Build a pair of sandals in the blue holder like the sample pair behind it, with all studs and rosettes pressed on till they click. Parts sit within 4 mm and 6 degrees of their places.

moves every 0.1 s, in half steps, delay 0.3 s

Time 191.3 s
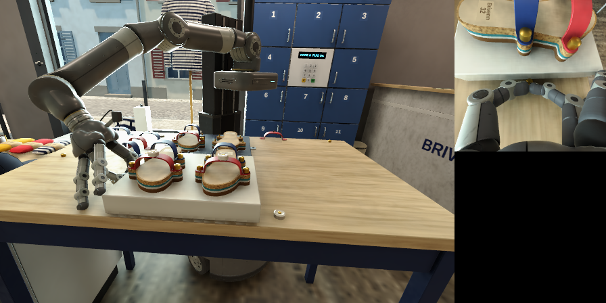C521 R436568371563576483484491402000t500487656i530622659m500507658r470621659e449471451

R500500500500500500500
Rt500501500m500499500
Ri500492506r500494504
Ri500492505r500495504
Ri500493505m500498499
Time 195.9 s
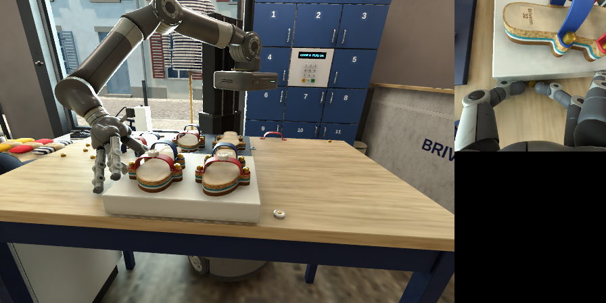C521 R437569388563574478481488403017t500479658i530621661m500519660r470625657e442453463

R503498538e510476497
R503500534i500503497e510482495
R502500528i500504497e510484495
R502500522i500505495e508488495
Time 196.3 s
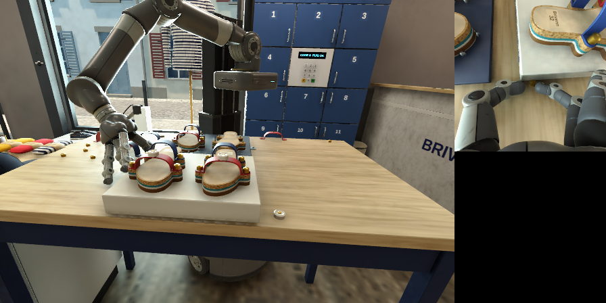C521 R438568398563574478481488403017t500479658i530620661m500519660r470625657e443447464

R501500518i500506495e506492498
R499500512i500503497e506496496
R501500508i500501499
hold
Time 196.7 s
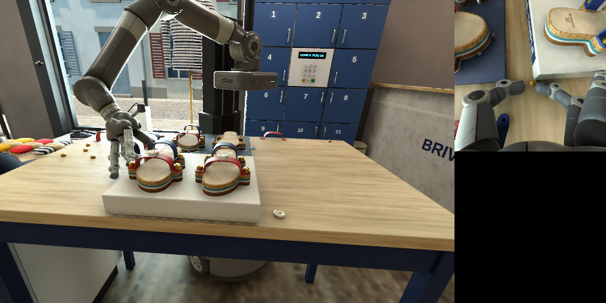C521 R438568404563574479481488403017t500479658i530623659m500519660r470625657e444444464

R500500502
hold
hold
hold
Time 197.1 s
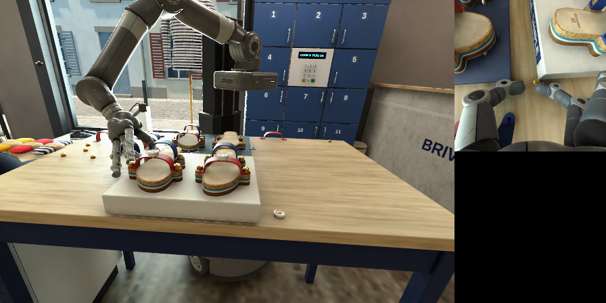C521 R438568406564574479481488403017t500479658i530625657m500519660r470625657e445444463

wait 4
R500486500t500501500
R500472500500502504500
R498470504503514514500
R497476508506528526500
R495480510509536533500
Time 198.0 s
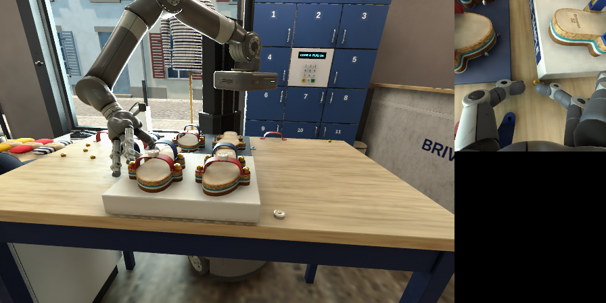C521 R438567406563575479481488403017t500479658i530625657m500519660r470625657e446441464

R491482513511540539500
R491484511515542539500
R491486511519542537500
R491488509523540532500
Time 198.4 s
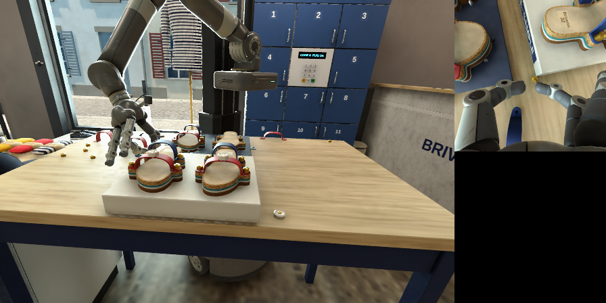C521 R437562407541587471462488408016t500479658i530625657m500519660r470625657e457421465

R491488507522536530500e589470459
R490490505522534526500e587486455
R489492507522530522500
R490498503517522517500
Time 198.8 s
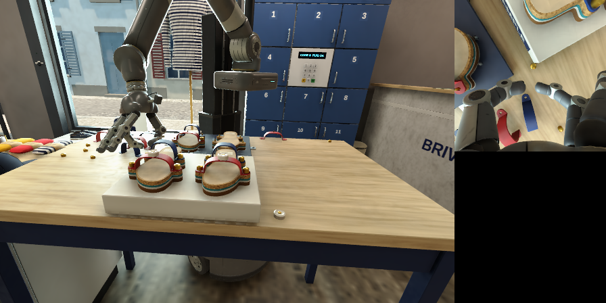C521 R434559410508597477438487423016t500479658i530625657m500519660r470625657e476411458

R496510500511512511500
R498514500506504506500
hold
hold
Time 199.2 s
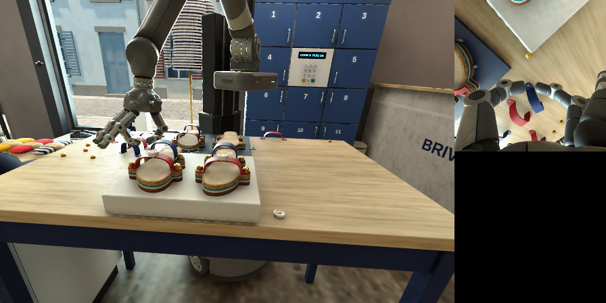C521 R431558411491599490425486435016t500479658i530625657m500519660r470625657e490412449

hold
hold
hold
hold
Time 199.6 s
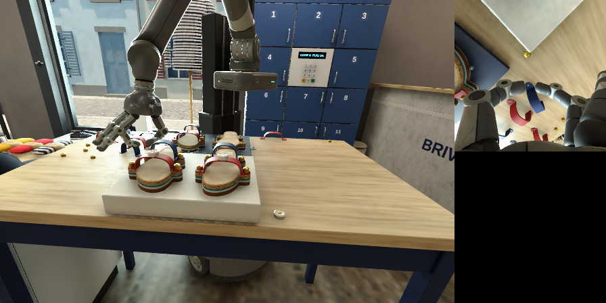C521 R431560411489599492425486436016t500479658i530625657m500519660r470625657e491413448

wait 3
R511506487
R524512474
R533518465
R533520461
R526526470498502500500
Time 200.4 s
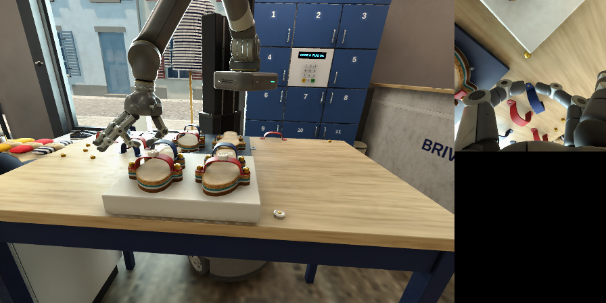C521 R433561410490599492425487436016t500479658i530625657m500519660r470625657e492414446

R519532482
R509526491
R502516498
hold
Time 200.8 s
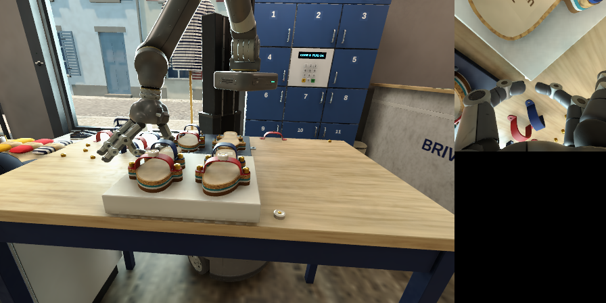C521 R439566402489599492424486436016t500479658i530625657m500519660r470625657e495419441

hold
R500500500
Rt500504500m500496500
Rt500505500m500495500
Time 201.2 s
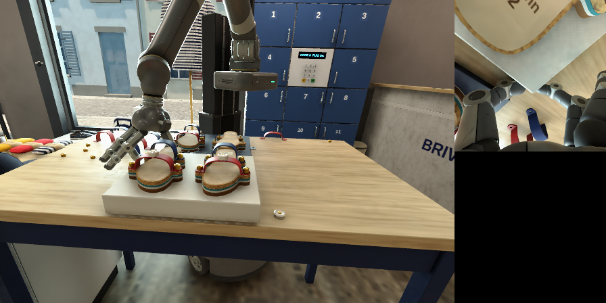C521 R440569402489599491424486436016t500479658i530625657m500519660r470625657e494420441

Rm500495500
Rt500504500m500495500
Rt500504500m500495500
Rt500500499m500498499r500499501
Rt500501498i500496504m500495497r500496504
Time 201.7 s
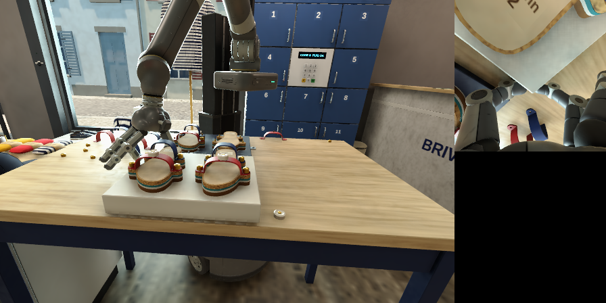C521 R440569402489599491424486436007t500484658i530625657m500514660r470625657e494420441

Ri500493506m500495496r500493506
Rt500504498i500493506m500493497r500493506
Ri500494505m500493497r500495504
Rt500505498i500492506r500493505
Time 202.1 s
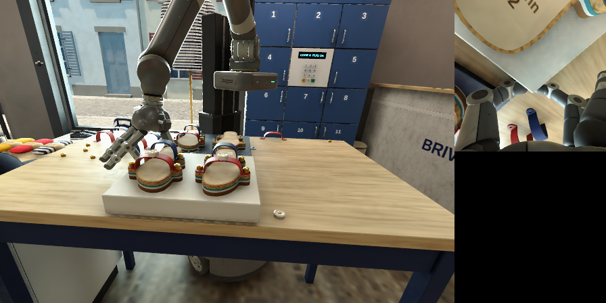C521 R439569402489599491424486436007t500483658i530624658m500514660r470623658e494420441

Ri500492506m500491495r500493505
Rt500506497i500493505r500492506
Ri500494504m500490495r500492505
R500492500t500507496i500494504m500489494r500492505
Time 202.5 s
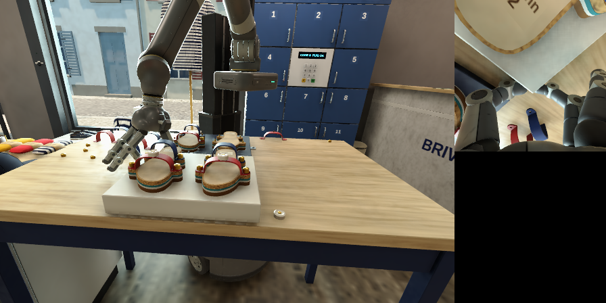C521 R440569402489599491424486436007t500483658i530614665m500514661r470615665e494420441

R500482502500498500500
R503466516500486500500i500495503r500494503
R507452534500472500500
R511448561500456500500r500495503
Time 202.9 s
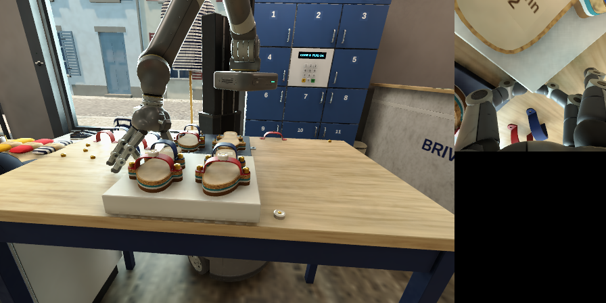C521 R440568402489599491424486436007t500483658i530607671m500513661r470605671e495419442

R516448581502444500500i500498501r500495502
R517452589502440500500
R517458591502440498500i500497501r500497501
R517466587502446498500r500498501
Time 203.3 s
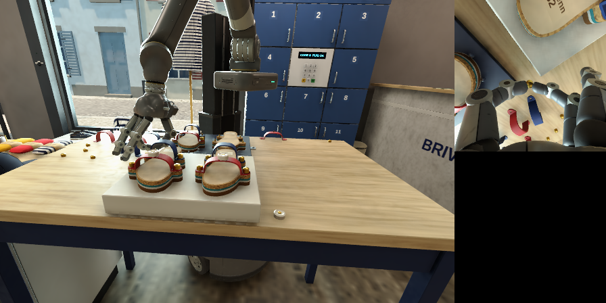C521 R442558412491599489444486418007t500483658i530603673m500513660r470600674e490405456

R514476575500456498500i500497501r500498501
R512494551500472498500i500496502
R506508528502486498500
R501510510i500496502
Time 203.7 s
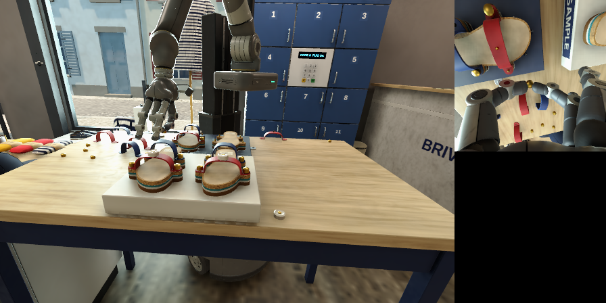C521 R445549431497599486483486402007t500483658i530600674m500513660r470596676e485394475

hold
R500500500
hold
hold
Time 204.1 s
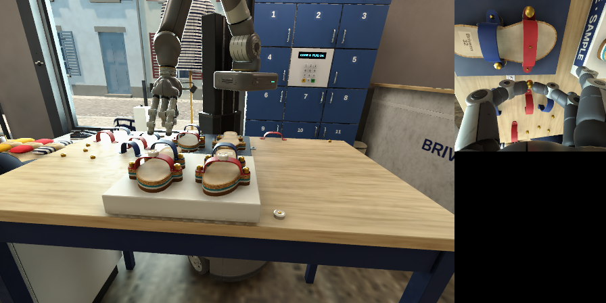C521 R447550436499599486493486401007t500483658i530596676m500513660r470595676e482394477

R500500500
hold
hold
hold
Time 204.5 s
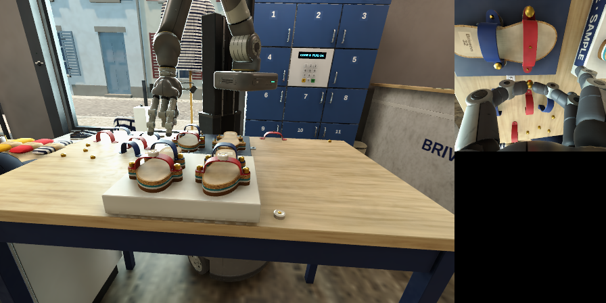C521 R447550436499599487493487401007t500483658i530595676m500513660r470595676e483394476

hold
R512512501500498500500
R522526500
R520530500
R514528501
R506520502
R502512502
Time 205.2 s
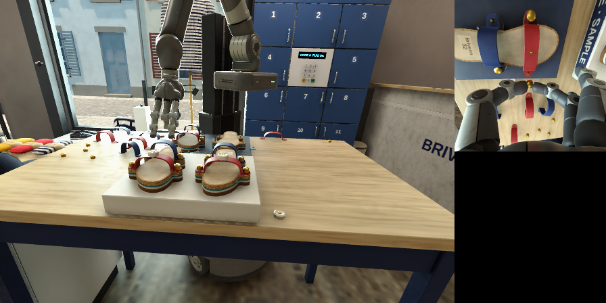C521 R450553436499599487494487401007t500483658i530595676m500514660r470595676e481396475

R500508500
R500508500
hold
hold
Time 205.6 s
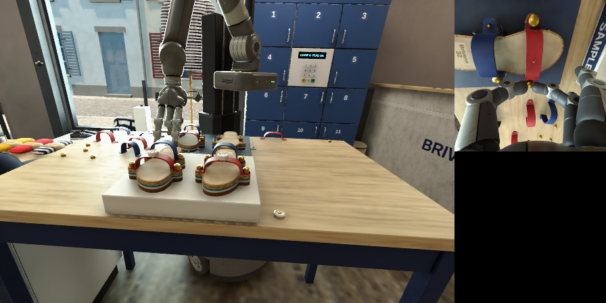C521 R451557437499599487494487401007t500483658i530595676m500514660r470595676e478398473

hold
Rt500505498m500492496
Rt500502499m500497498
Rt500499500m500501500
Rt500497500m500502500
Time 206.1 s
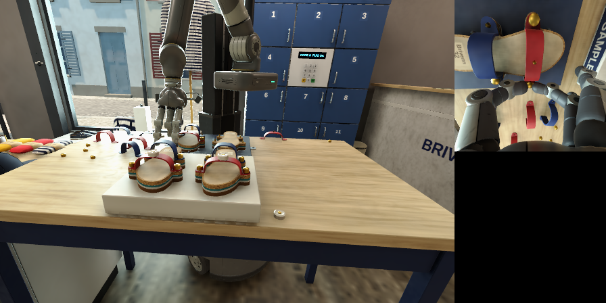C521 R451558437499599487494487401007t500484658i530595676m500514661r470595676e478398473

Rt500496500m500504500
Rt500496500i500507497m500505500r500507497
Ri500517491m500503500r500517491
Ri500521487r500523486
Ri500518487r500519487
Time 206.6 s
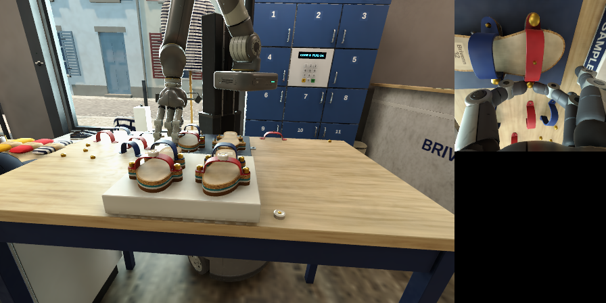C521 R451558437499599487494487401012t500481658i530595676m500516661r470595676e478398473

Ri500514489r500513490
Rr500508493
Ri500506495r500505496
Rr500503497
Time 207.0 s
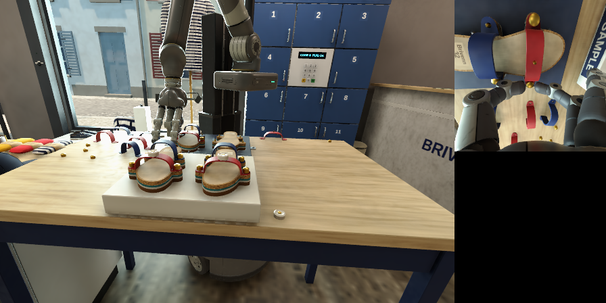C521 R451558437499599487494487401016t500479658i530617663m500518661r470618663e478398473

R500498500t500497500m500504500
R500484500t500495500m500505500
R502464498
R506444494
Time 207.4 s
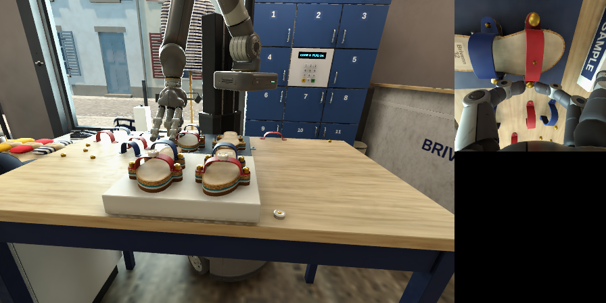C521 R451558437499599487494487401016t500479658i530624657m500518661r470624658e478398473

R509434487
R516434479502500500500
R524442470
R533452457
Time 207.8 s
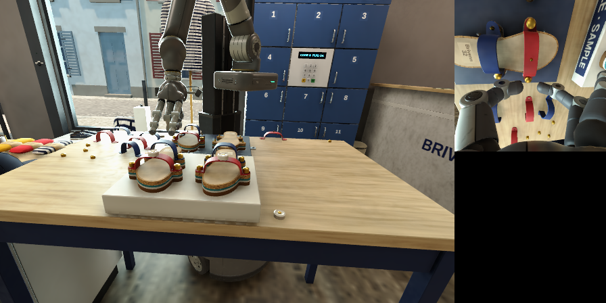C521 R452549436499599486494486401025t500475658i530625657m500523661r470624657e487392477

R540462449
R549472440502500500500
R557480429
R564492423502498500500
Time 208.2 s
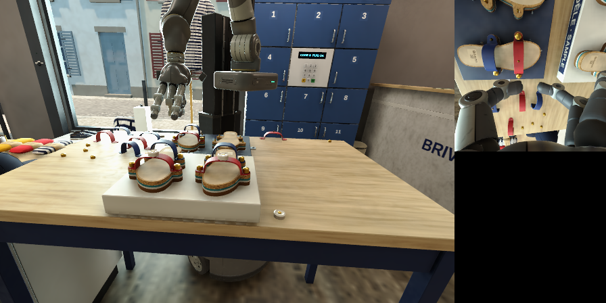C521 R458537428499599487494487401025t500474658i530625657m500523661r470624657e498388479

R566500419502498500500
R566504417
R568504416
R568504416500500500500
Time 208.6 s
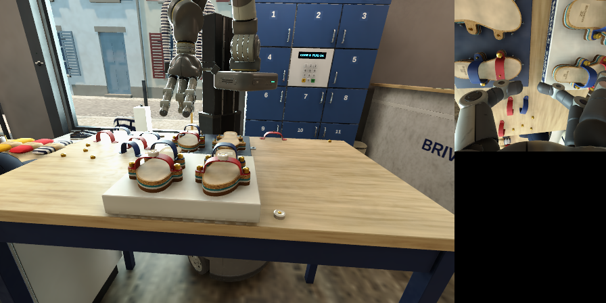C521 R471533412499599489494489401025t500474658i530625657m500523661r470624657e506389472

R568506416502500500500
R568506416
R570506416
R570504416500498500500
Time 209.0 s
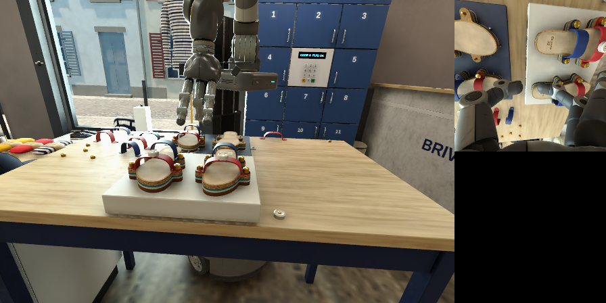C521 R488534391499600491494491401025t500474658i530625657m500523661r470624657e514395462

R568504416
R568506416500500498500
R568508418
R566512419500500500500
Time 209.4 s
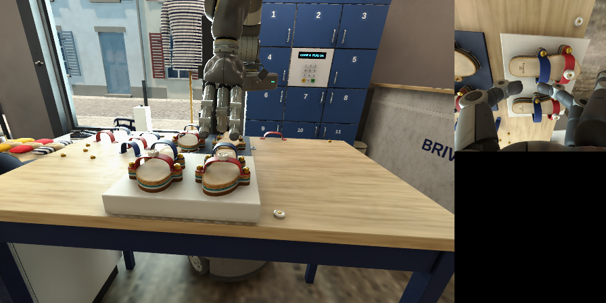C521 R501535374499600492495492400025t500474658i530625657m500523661r470624657e522403451

R564518421
R557528431
R548534442
R538542451
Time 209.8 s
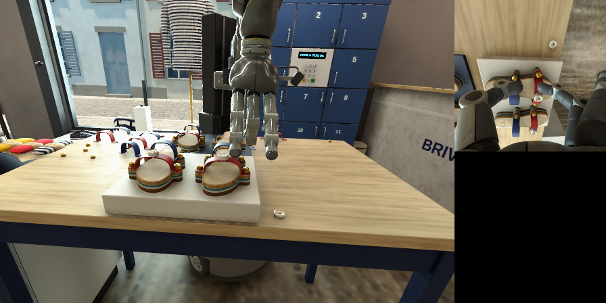C521 R516538356499600493494493400025t500474658i530625657m500523661r470624657e529416441

R531552459500500498500
R524562472
R515566483
R507560491
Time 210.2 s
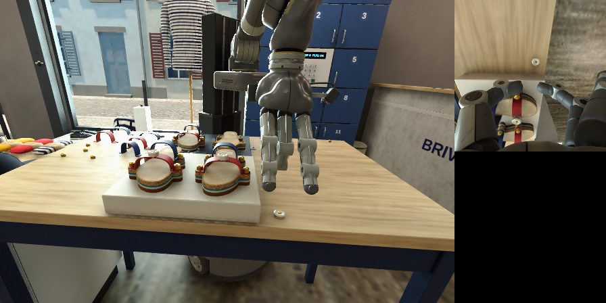C521 R526546344499600493494493400025t500474658i530625657m500523661r470624657e533430432

R502546498
R498524500
R498506500
hold
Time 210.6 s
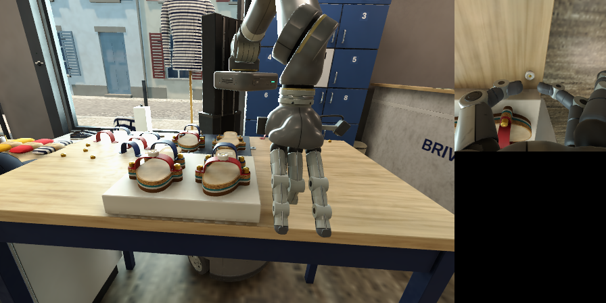C521 R530560340500600494494494400025t500474658i530625657m500523661r470624657e533440428

hold
hold
hold
hold
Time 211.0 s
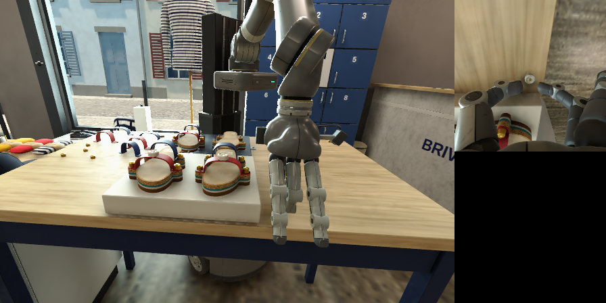C521 R529562340500600493494493400025t500474658i530625657m500523661r470624657e533440428

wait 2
R498520496
R494538494500500502500
R494536496
R498520498500500500500
R500508502
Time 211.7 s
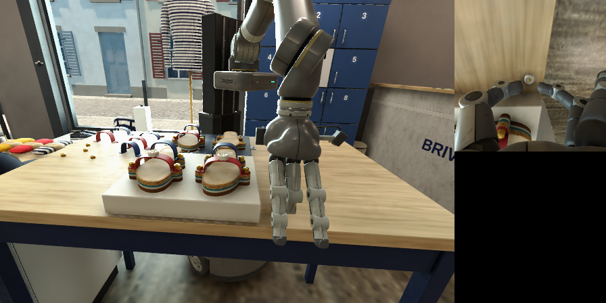C521 R529565340500600493494493400025t500474658i530625657m500523661r470624657e533443427

hold
hold
Rt500506500m500495500
Rm500494500
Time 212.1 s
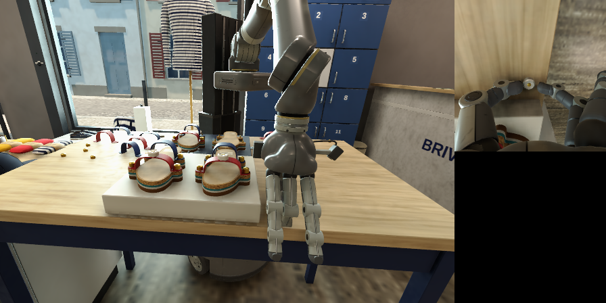C521 R528569339499600493494493400025t500474658i530625657m500523661r470624657e533445426

Rt500506500
Rt500504500m500494500
Rt500498500m500499499
Rt500500498i500498501m500496497r500499502
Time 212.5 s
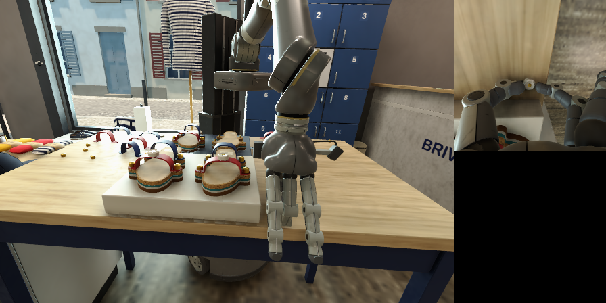C521 R529569339499600493494493400016t500479658i530625657m500518661r470624657e533445426

R500502500t500501498i500494505m500495497r500497503
Rt500503498i500493506m500495498r500494505
Ri500494505m500495498r500493506
Ri500492506m500494498r500492506
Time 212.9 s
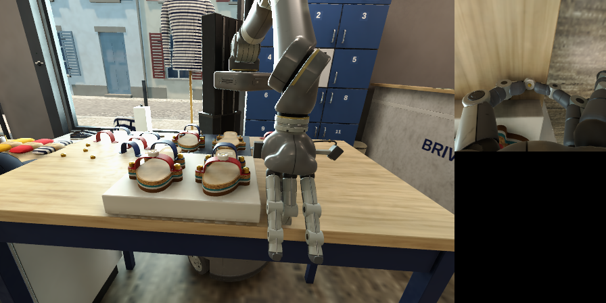C521 R529569339499600493494493400015t500479658i530622659m500517660r470624658e533445426

Rt500504498i500492506m500493497r500492506
R500498500t500505498i500492505m500492497r500492506
R500492500t500506498i500492505m500491496r500492505
R500482500500498500500t500506497i500492505r500492505
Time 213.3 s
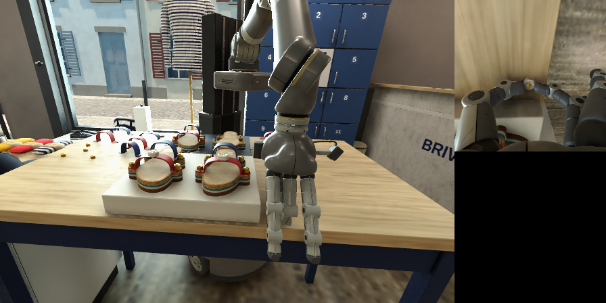C521 R529569339499600493494493400015t500479658i530613666m500517660r470615665e533445426

R498464504500492500500t500507497i500492505m500490495r500492505
R497448510500486500500i500492505r500492505
R492440523500482500500i500494503r500493504
R489442535502480500500
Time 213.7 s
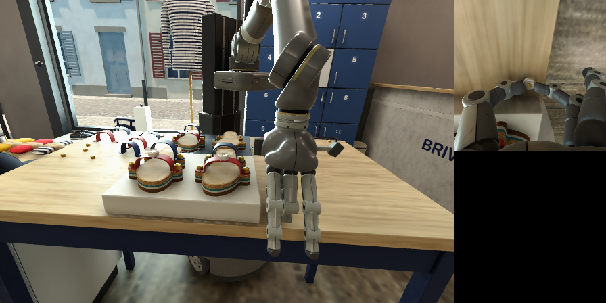C521 R528565339499600493497493400014t500479658i530604672m500516660r470605671e533442427

R482452550502476500500
R477462564500474500500i500497501r500497501
R472470578502470500500
R467476589502466500500
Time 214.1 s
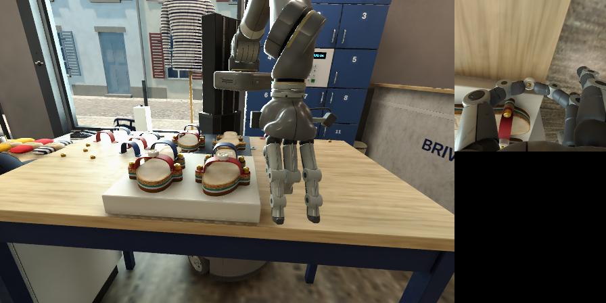C521 R526553347501600493513493401014t500479658i530598675m500517660r470599675e530428433

R463484593502464500500r500498501
R461488593502462500500
R457490592502462500500
R453490592502460500500
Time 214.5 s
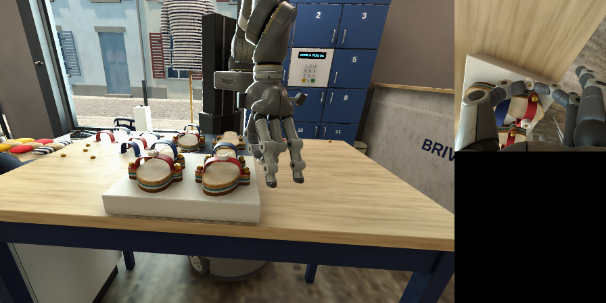C521 R519547366502600493538493408014t500479658i530595676m500517660r470596676e522412444

R449490590502460500500
R445488587502460500500
R440488583502460500500
R438490581502462500500
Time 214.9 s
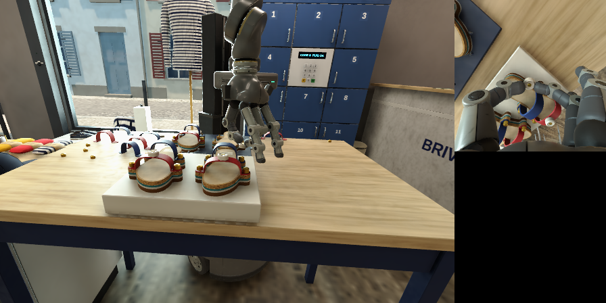C521 R508545387504600494565493424014t500479658i530595676m500517660r470595676e512401455

R434490577502462500500
R432490576502462500500
R429490572502462500500
R425490570502462500500
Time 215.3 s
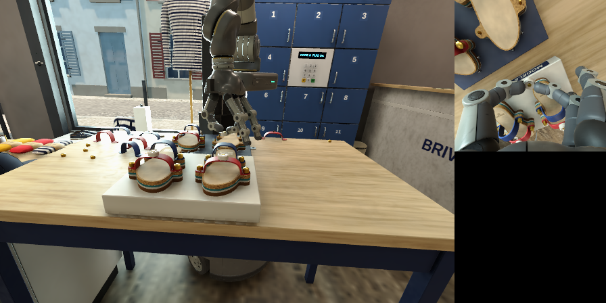C521 R495542405506600496585493447014t500479658i530595676m500517660r470595676e501394466

R423490568502466500500
R423492566502468500500
R429496560502470500500
R438504553502474500500
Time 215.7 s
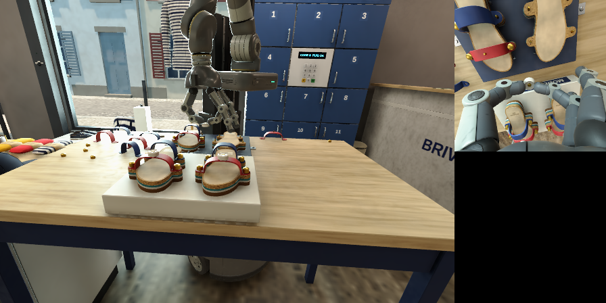C521 R478540421507600498596493473014t500479658i530595676m500517660r470595676e492391476

R457512538500484502500
R478518520500492502500
R493512507
hold
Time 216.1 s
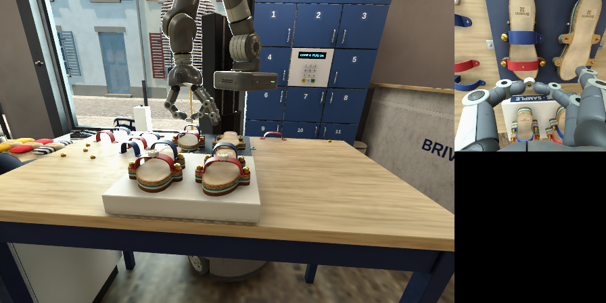C521 R465541432507600499599493492014t500479658i530595676m500517660r470595676e485390483

hold
hold
hold
hold
